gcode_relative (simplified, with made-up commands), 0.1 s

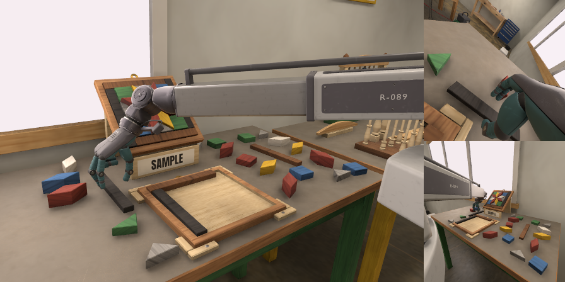R 555 644 885, -1 0 -100, -22 98 1, 51, tips 15 14 121, 24 80 123, 6 81 123, -8 31 78, -18 32 70. Base. Camera -238 728 1281, 85 -39 -34, -40 -91 5

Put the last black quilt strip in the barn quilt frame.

G91 G1 X1.0 Y0.4 Z-0.3 A0.0 B0.0 C0.0 S51.4
